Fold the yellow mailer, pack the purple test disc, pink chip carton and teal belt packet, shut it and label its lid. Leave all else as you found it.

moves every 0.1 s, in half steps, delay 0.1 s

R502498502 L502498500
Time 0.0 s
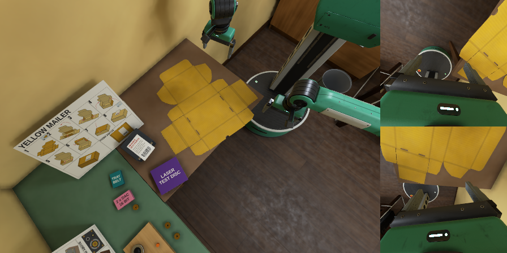C572 R519668389500600500413501550110e515568471 L583691318499600500413500549110e670635282

B501501498
B502504494
R504498500 B505508488
B507512482
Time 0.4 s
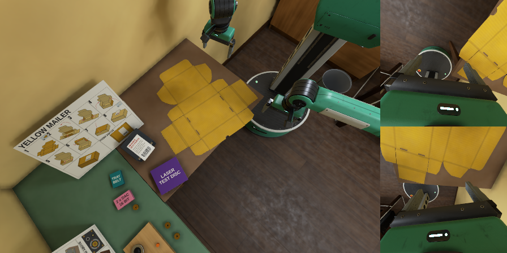C572 R519668390501600500414501551110e516569471 L582691318500600500414500550110e669635281

B510516475
B512521469
B515525463
B518528458
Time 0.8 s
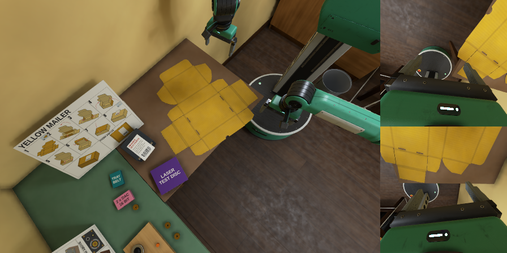C572 R521668393501600500418501557110e523569474 L579691317500600500418500557110e663635274

L504498500 B520531452
B522535447
B524538442
B527541437
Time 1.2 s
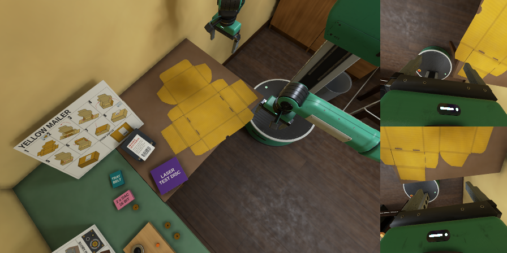C572 R527668399501600500427501568110e539569479 L573691316500600500427500568110e651635262

B529543432
B530545429
B532548425
B534551421
